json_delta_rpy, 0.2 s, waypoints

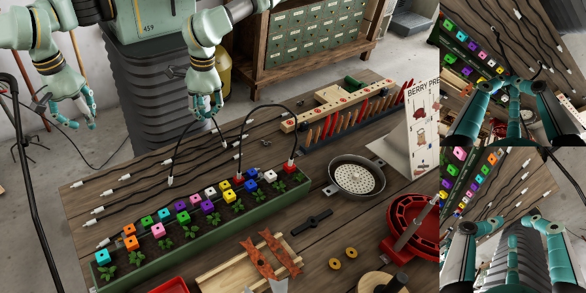R 411 -340 298, 5 15 -99, -95 -28 -9, 36, tips 0 -27 146, 22 13 146, -22 13 146. L 482 -50 248, 0 -3 -100, -97 24 -1, 0, tips 0 2 146, 5 -7 148, -12 -3 144. Base. Camera 1105 -363 802, -62 36 -70, 51 86 0

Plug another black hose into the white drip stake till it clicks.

{"right": {"position": {"x": 0.1, "y": 13.2, "z": -0.6}, "rotation": {"roll": -0.8, "pitch": 0.6, "yaw": 8.5}, "thumb": {"thumb_x": 0.0, "thumb_y": 0.0, "thumb_z": -0.1}, "index": {"index_x": -0.7, "index_y": -0.4, "index_z": 0.0}, "middle": {"middle_x": -0.1, "middle_y": 0.0, "middle_z": -0.1}}, "left": {"position": {"x": -20.9, "y": 29.7, "z": 50.8}, "rotation": {"roll": -3.8, "pitch": 1.5, "yaw": 7.5}, "grip": 0.21, "thumb": {"thumb_x": 0.0, "thumb_y": -23.6, "thumb_z": -17.3}, "index": {"index_x": -32.1, "index_y": 23.0, "index_z": -31.1}, "middle": {"middle_x": 26.2, "middle_y": 11.2, "middle_z": -20.2}}}
